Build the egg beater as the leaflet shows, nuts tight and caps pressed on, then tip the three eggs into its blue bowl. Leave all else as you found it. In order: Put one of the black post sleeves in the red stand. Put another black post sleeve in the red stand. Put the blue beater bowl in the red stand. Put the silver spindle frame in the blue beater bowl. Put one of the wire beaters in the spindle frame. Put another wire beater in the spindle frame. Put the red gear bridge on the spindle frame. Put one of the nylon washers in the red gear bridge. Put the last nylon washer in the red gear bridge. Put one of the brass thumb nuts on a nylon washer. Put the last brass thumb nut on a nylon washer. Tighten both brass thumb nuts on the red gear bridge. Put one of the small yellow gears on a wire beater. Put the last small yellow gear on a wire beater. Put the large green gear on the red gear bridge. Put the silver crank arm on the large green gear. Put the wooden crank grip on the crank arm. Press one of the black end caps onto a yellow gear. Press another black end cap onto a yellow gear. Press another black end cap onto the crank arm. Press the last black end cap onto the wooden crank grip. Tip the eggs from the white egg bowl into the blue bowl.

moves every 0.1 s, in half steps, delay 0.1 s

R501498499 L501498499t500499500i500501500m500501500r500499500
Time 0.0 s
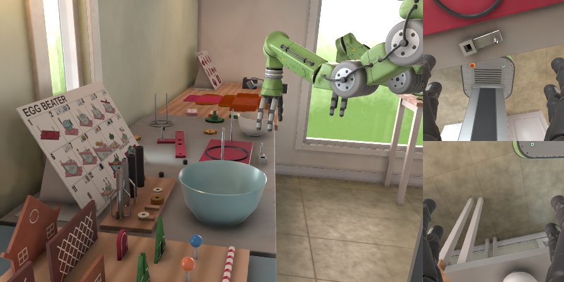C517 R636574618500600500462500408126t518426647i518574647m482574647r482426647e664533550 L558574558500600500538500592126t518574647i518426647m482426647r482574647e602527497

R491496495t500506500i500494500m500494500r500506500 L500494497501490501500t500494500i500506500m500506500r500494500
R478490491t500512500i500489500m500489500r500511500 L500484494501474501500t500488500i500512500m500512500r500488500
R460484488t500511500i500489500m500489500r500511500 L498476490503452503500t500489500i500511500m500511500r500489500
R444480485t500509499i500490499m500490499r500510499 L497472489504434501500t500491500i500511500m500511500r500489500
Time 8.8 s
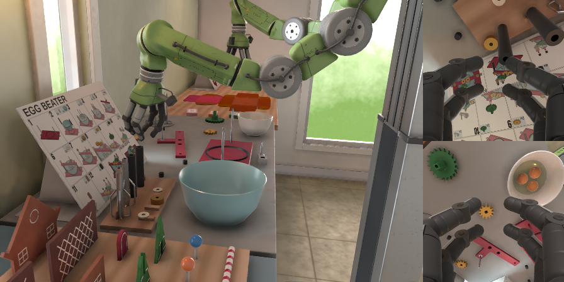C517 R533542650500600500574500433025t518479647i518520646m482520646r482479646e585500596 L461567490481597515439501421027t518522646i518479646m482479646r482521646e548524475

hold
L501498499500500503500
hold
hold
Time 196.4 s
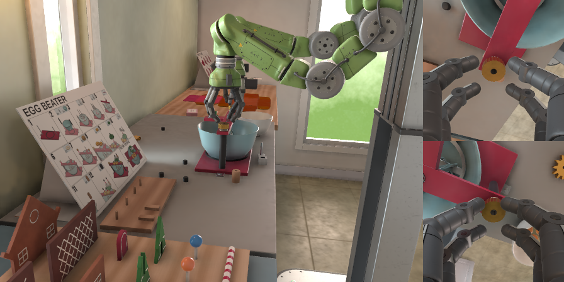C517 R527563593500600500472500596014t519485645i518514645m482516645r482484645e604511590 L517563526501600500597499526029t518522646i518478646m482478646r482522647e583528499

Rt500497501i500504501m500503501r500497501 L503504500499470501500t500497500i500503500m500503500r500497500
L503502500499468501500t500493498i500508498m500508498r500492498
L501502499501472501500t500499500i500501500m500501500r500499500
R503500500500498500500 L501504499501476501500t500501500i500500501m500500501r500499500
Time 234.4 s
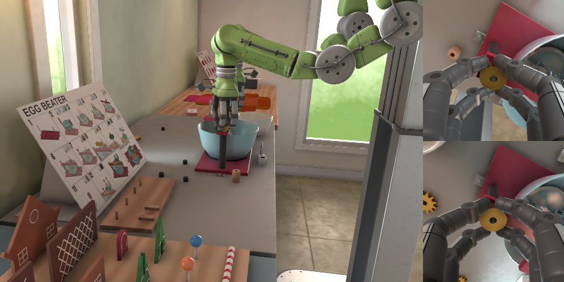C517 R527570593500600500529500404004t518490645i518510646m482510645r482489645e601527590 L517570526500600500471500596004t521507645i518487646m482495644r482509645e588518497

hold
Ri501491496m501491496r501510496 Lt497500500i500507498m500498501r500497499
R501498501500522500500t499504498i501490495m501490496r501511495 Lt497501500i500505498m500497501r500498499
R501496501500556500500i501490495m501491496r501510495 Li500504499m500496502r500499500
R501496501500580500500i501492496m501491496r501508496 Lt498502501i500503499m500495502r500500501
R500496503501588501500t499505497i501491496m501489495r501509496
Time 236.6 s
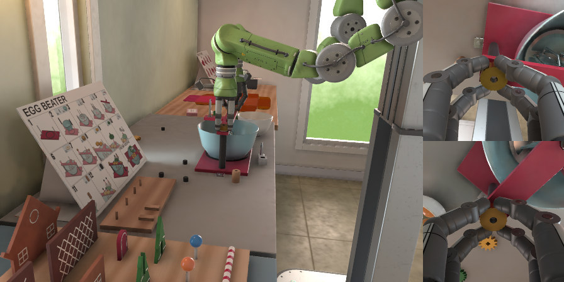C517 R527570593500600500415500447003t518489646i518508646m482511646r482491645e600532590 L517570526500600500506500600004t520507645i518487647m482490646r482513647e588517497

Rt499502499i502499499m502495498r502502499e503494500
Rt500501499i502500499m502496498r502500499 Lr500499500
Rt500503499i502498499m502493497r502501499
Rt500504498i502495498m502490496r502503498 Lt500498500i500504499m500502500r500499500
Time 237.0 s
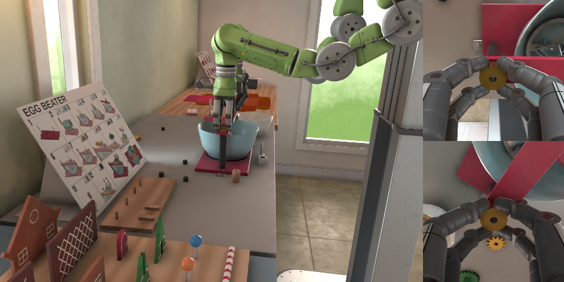C517 R527570593500600500411500454004t518489646i518509645m482512646r482491645e600532590 L517570526500600500516500599008t519511646i518487647m482488646r482512647e588516497

Rt500507497i502491496m502486494r502507497 L503498500500506500500t500498499r500498499
Ri502491496m502486494r502508496 L503498500500524500500
Rt499507497i502490495m502485494r502509496 L503498500500540500500t500499500i500503499r500499500
Ri502490495m502486494r502509496 L503498500500548500500t499500500r500498500
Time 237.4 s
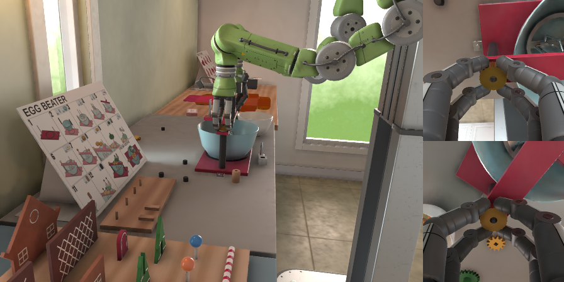C517 R527570593500600500411500454003t519489645i518508645m482511646r482491645e600532590 L517570526500600500527500596007t519510646i518487647m482490646r482512646e588516497

Ri502490496m502487495r502509497 L501498501500544500500i500502499m500499500
Ri502490496m502487495r502509497 L501498501500528500500t499502500r500498499
Ri502490496m502487495r502508497
Rt500506498i502491496m502488495r502507497 Lt498503501
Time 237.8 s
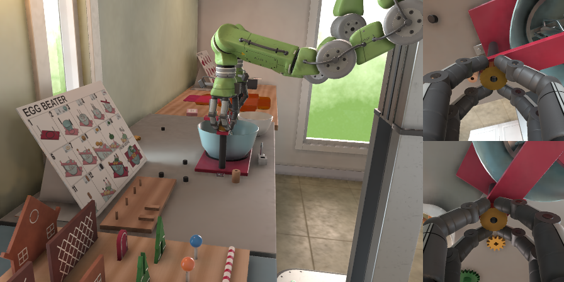C517 R527570593500600500411500454003t518489645i518509646m482511646r482491645e600532590 L517570526501600500550500587006t520508645i518486647m482493645r482512647e588515497

Rt500505498i502492496m502489495r502506497 Lm500496501
Rt500504499i502493497m502490496r502505498 Lt499503501i500502499
Ri502494498m502491497r502504498 L502498504500498503500t499505502i500500499m500494502r500501500
Rt499503499i502495498m502492497r502503498 L502496504500492503500t499508502i500497500m500491502r500504500
Rt499502499i502497498m502493497r502502499 L500496503500486500500t499510502i500496500m500490502r500506500
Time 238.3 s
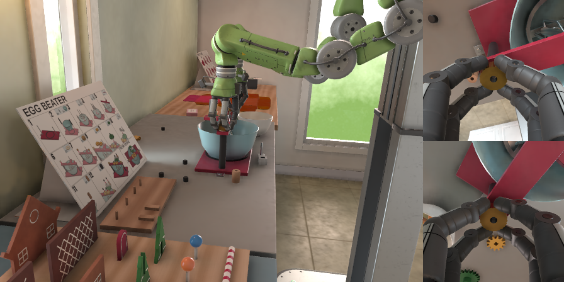C517 R527570593500600500411500454003t519489646i518508646m482511646r482491645e600532590 L517570526500600500548500588009t521510646i518485647m482492645r482513647e589515497

Ri502498499m502494498r502501499 L499498501500474500500t499507500m500490501
Rt500501500i502499500m502495498r502500500 L501500501500452500500t499503500m500493500
Rt500502499i502498499m502494497r502501499 L503500500500434500500t499501500m500498500
Ri502498499m502493497r502501499 L503498500500418500500
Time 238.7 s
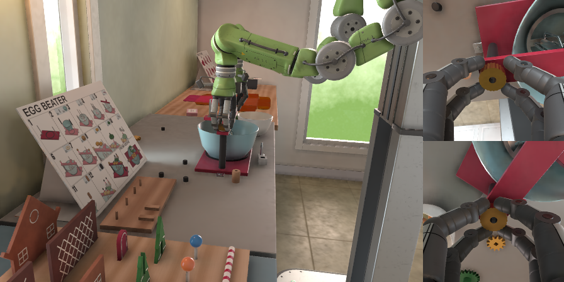C517 R527570593500600500411500454004t518489646i518508646m482512646r482491645e600532590 L517570526500600500524500597021t519518647i518482647m482481647r482518647e588516497

Ri502498499m502493498r502501500 L503498500500410500500m500501500
Rt499503499i502496499m502491497r502502499 L504498501500406500500
Rt499505498i502494497m502488495r502505498 L503500500500406500500
Ri502494497m502490496r502504498 L503498500500406500500
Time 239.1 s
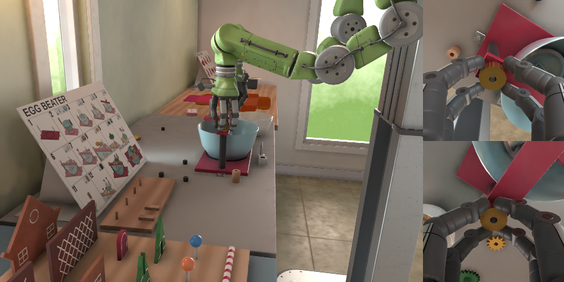C517 R527570593500600500411500454004t518489646i518508646m482511646r482491645e600532590 L517570526500600500461500592021t519518647i518482647m482481647r482518647e588518497

Ri502495497m502491496r502504498 L501498501500418500500
Rt500504499i502495498m502491497r502504499 L504498501500450500500
Ri502495498m502491497r502504499
Ri502495498m502491497r502504499 L503500500
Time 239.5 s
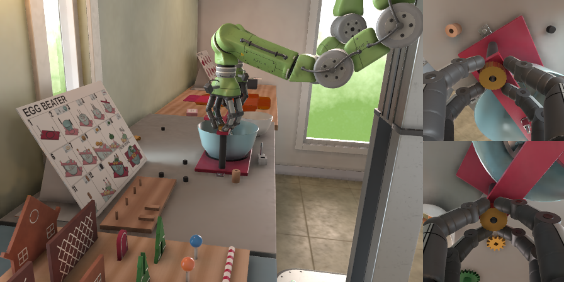C517 R527570593500600500411500454003t518489646i518509646m482511646r482491645e600532590 L517570526500600501423500564021t519518647i518482647m482481647r482518647e588521498

Rt499503499i502496499m502492497r502502499
Rt499501500i502499500m501494498r502499500 Lt500496500i500504500m500504500r500496500
Ri502500500m501496499r501498500 L501498501499504501500t500495500i500505500m500505500r500495500
Rt500500499i501501500m501497499r501498500 L501500501499510501500t500495500i500505500m500505500r500495500
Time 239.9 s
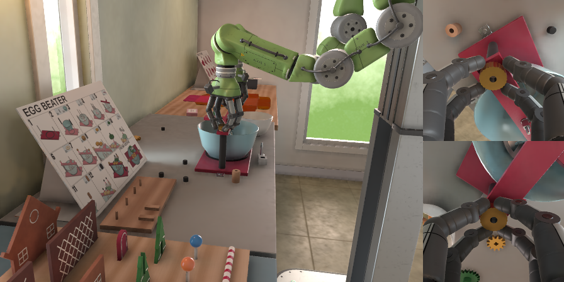C517 R527570593500600500411500454004t518489646i518508646m482512646r482491646e600532590 L517570526500600500423500564017t519516647i518484647m482483647r482517647e588521498

Rt500500499i501501500m500498499r501498500 L503500500500516500500t500498499i500503499m500503499r500497499
Ri501501500r501498501 L503500500500528500500t500494497i500510496m500509496r500491496
Rt500502500i501498499m501493498r501500500 L503498500500548500500t500491496i500514494m500513494r500487494
Rt500506498i501493497m501488495r501505498 L501498501500560500500t500491496i500514494m500513494r500487494
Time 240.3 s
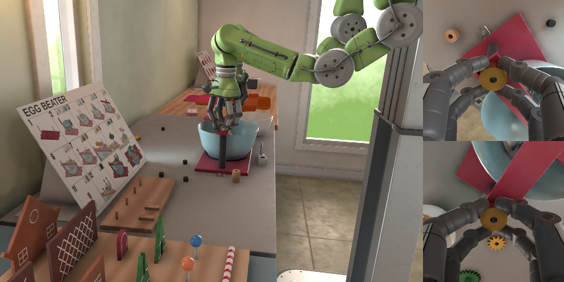C517 R527570593500600500410500455006t518488646i518509646m482512646r482490646e600532590 L517570526500600500435500576008t519512645i518488646m482489645r482511645e588521497

Rt500507497i501490495m501486494r501508496 L500496500500558500500t499491496i500516493m500513494r500486494
Rt500505498i501492497m501489496r501506498 L500496500500550500500t499491495i500518491m500514493r500485493
Rt499504499i501493497m501491497r501504498 L500496500500546500500t498490496i500519491m500514493r500485493
Rt499503499i501494497m501492497r501504498 L499496501499540501500t498492496r500484492
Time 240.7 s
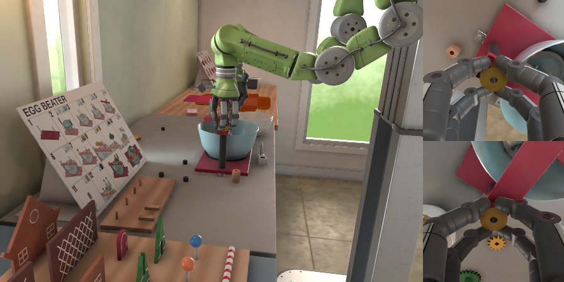C517 R527570593500600500410500456004t519489646i518509646m482511646r482491646e600532590 L517570526500600500468500595003t520508644i518489645m482494644r482509644e588519497

Rt499502499i501495498m501493497r501502499 L499494501500524503500i500517492m500511494r500486493
Rt500501499i501497498m501495497r501501499 Lt498495497i500515493m500509495r500488494
Ri501498499m501495498r501500500 Lt498497498i500513494m500507496r500490495
Ri501497499m501495498r501501500 Lm500506497r500490496
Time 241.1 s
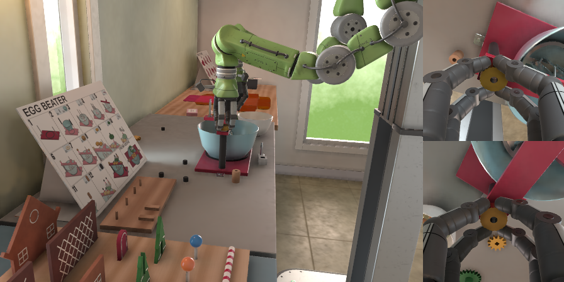C517 R527570593500600500410500456005t519489646i518509646m482512646r482490646e600532590 L517571526500600500482500598002t521507644i518489645m482495643r482509644e588518497

Rt499504499i501493497m501489496r501505498 L499494501500508500500t498497499i500512495m500505497r500491496
Rt499505498i501491496m501488495r501507497 L497492503500526500500i500513495m500506497r500490496
Ri501492496m501489496r501506497 L497490503500542500500
Rt500504499i502493497m501491497r501505498 L497490503501550501500
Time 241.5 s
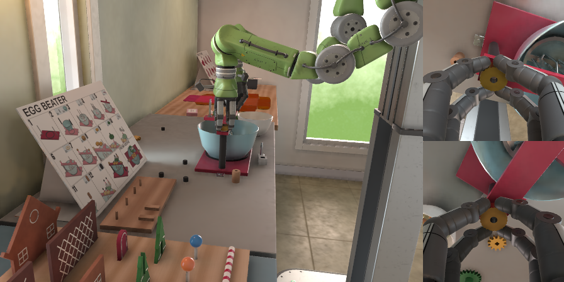C517 R527570593500600500410500456004t518489646i518509646m482511646r482491646e600532590 L517570526500600500493500600002t521506644i518488646m482495644r482509644e588518497

Rt500503499i502494498m501492497r501504498 L497490503501544501500t497499499i500511495m500503498r500492497
Rt499502499i502495498m501492497r501503498 L497490503500528503500t497502500i500509496m500500499r500495498
Rt499501499i502496498m501494497r501502499 Lt497504501i500506497m500496500r500497499
Ri502497499m501495498r502501500 Lt497505502i500506498m500495501r500498499
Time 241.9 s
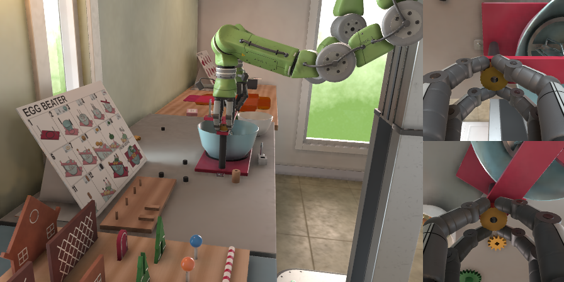C517 R527570593500600500410500456004t519489646i518509646m482511646r482490645e600532590 L517570526500600500518500598002t521505643i518487646m482497643r482510645e588517497

Ri502497498m501494497r502502499 Lr500497499
Rt500504499i502493497m501490496r502505498 L496492504501508501500t497503501i500508497m500497500r500495498
Rt500505498i502492496m501489495r502506497 L496492504500526500500
Ri502492496m501490495r502506497 L497492503499542501500t497500501i500510497m500500501r500493498
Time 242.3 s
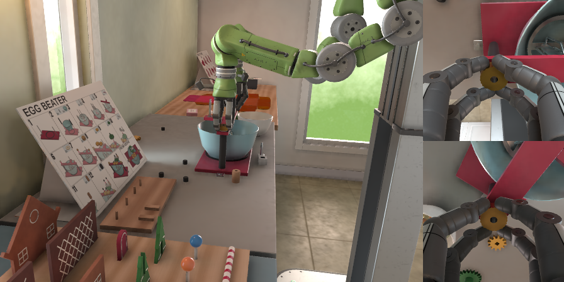C517 R527570593500600500410500456004t519489646i518509646m482511646r482490646e600532590 L517570526501600500521500598002t521505643i518487646m482496643r482510645e588517497

Rt499504499i502493497m501491496r502505498 L497492503500550503500t497500501i500511497m500501500
Rt499503499i502493498m501491497r502505498 L496490504501548501500t497502501i500510497m500498500
Ri502493498m501491497r502505498 L496492504501530501500t497503502i500509498m500496502r500495499
Ri502494498m501492497r502504499 Lt497504502i500507499m500493503r500496500
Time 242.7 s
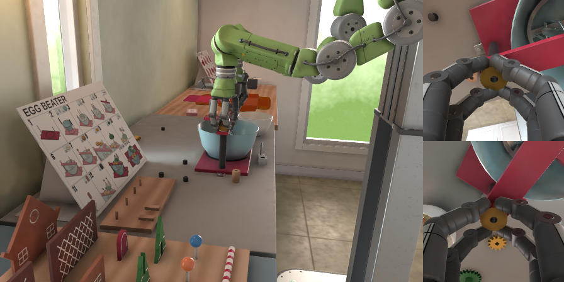C517 R527570593500600500410500456004t518489646i518509646m482511646r482490645e600532590 L517570526500600500550500587000t522503643i518488646m482500642r482510645e588515497

Rt499502499i502495498m501493497r502503499 Lt496505502i500506499m500492503r500497499
Rt500501499i502497498m501494497r502501499 Lt496506502i500505499m500491503r500497499
Rt500501500i501498499m501496499r501501500 L496492504t497506502i500504499m500490503r500497499
Rt500501500i500499500m500499500r500501500 Lt497509503i500501500m500487504r500500499
R501496501t500499500i500501500m500501500r500499500 L497490506t497514503i500495500m500481504r500505500
Ri500501500m500501500r500498500e506490500 Lt497517503i500492500m500479504r500508500
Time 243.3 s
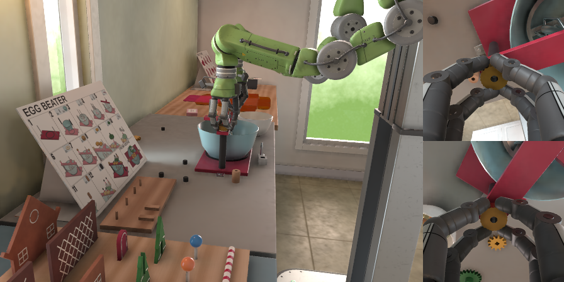C517 R527570593500600500410500456005t519489646i518510646m482512646r482490646e600532590 L517570526500600500551500586000t523503644i518487646m482500642r482513647e588515497

R501492501t500498500i500502500m500502500r500497500 L495486503t498514501i500493500m500478504
R501476501t500497500i500503500m500502500r500497500 L496476502t498507500m500484502
R497464506t500493500i500509499m500506499r500492500 L498466493500494500500t499502500i500498500m500493501
R491468525t500488500i500515499m500512499r500486500 L498468472500476500500m500499500
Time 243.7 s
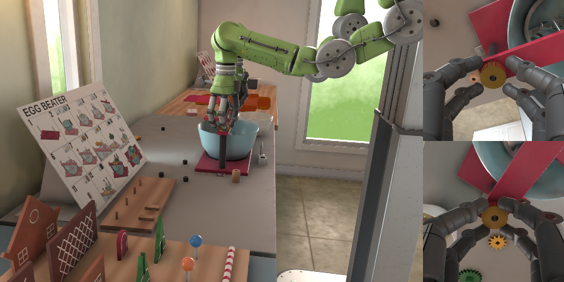C517 R527568593500600500410500456011t519487646i518514647m482515647r482487646e600530590 L517567527500600500552500585027t519522646i518479647m482478647r482520647e588514498

R481480545500498500500t500484500i500518500m500516500r500483500 L494474449500452500500t500499500m500503500
R466494569500496500500t500484500i500516500m500516500r500483500 L488474430500428500500
R454512585501496501500i500510500 L483472420500410500500
R451542588501494501500m500506500 L483474417499402499500
